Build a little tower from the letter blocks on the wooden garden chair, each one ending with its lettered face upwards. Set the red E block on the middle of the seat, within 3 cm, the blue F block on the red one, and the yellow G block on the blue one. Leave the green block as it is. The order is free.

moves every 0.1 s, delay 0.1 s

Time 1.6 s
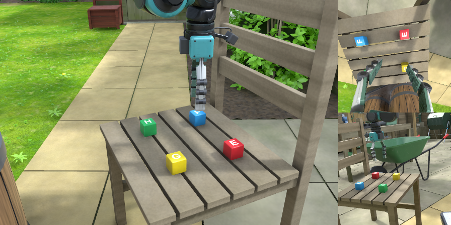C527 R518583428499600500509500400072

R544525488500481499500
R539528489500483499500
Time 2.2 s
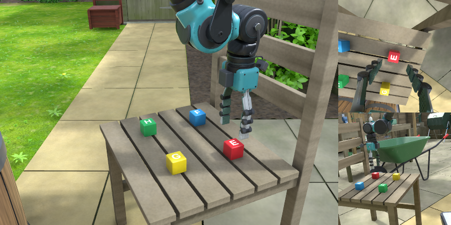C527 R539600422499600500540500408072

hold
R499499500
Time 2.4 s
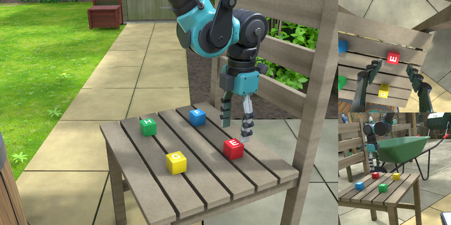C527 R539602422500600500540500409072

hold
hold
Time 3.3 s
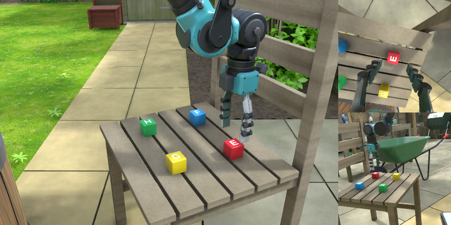C527 R539601422500600500540500408072

R500513503
R501520504500499500500
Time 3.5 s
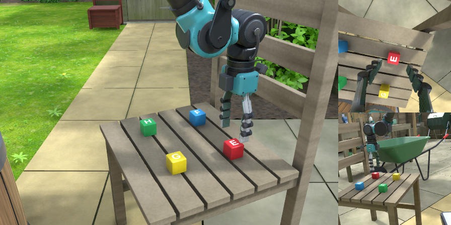C527 R539602423500600500540500408072

R501523504
R501521503
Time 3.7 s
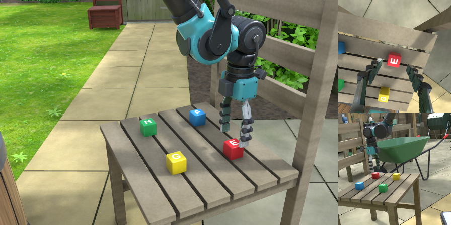C527 R540607423500600500541500409072

R500516501500500500460
R499510500500500500460
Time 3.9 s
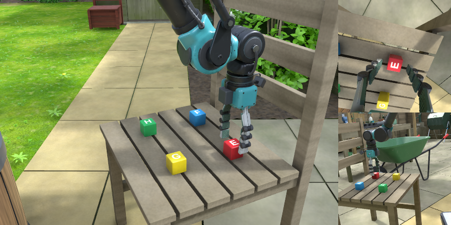C527 R540612424500600500541500409072

R499505500500500500460
hold
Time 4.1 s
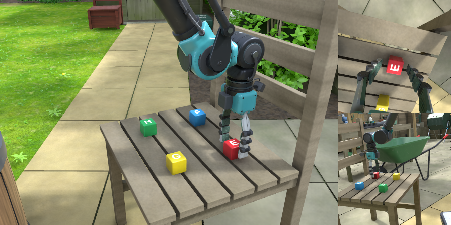C527 R540615424500600500541500409072

R500499500500500500460
R500498500500500500460
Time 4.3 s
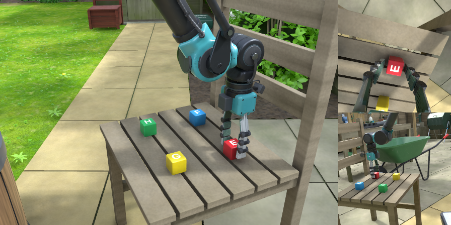C527 R540615424500600500541500409052

R499498500500500499461
R499498500
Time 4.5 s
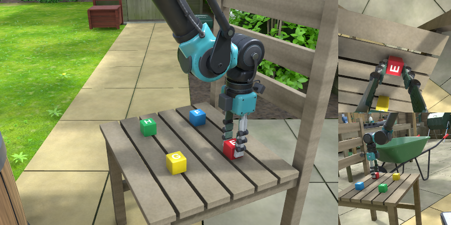C527 R540615424499600500541500409039

R499498500500500500500
hold
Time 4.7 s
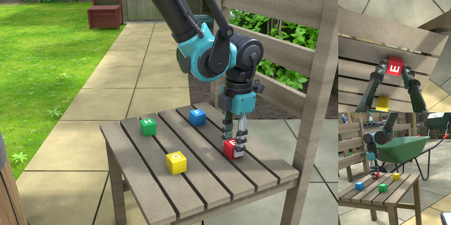C527 R540615424500600500541500409039

hold
R499490500
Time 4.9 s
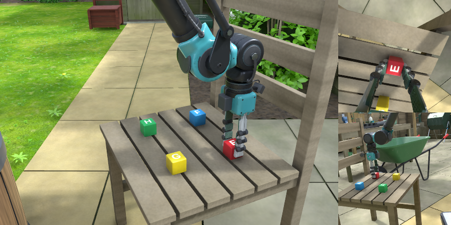C527 R540615424500600500541500409039

R496482502
R483477508
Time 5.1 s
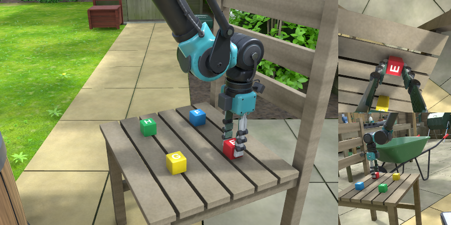C527 R540614424500600500541500409039

R470478514
R460484519
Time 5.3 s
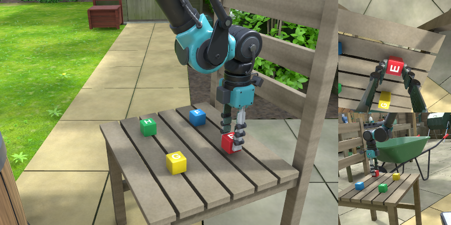C527 R537610426500600500541500409039

R456492521
R457498520
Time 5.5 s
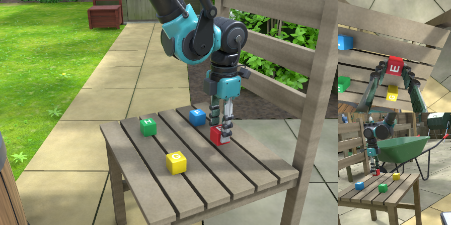C527 R529606429500600500541500409039

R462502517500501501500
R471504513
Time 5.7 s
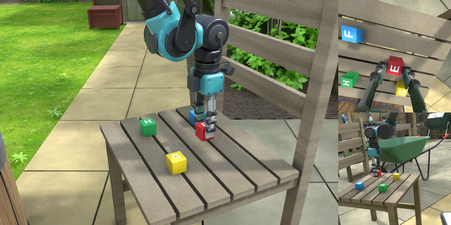C527 R519606433501600500541500409039

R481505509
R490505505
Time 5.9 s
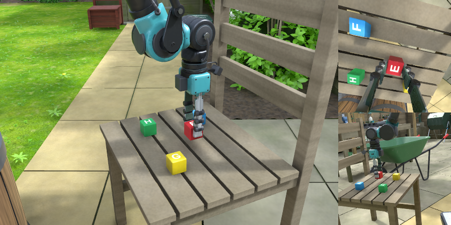C527 R513607436500600500540500408039

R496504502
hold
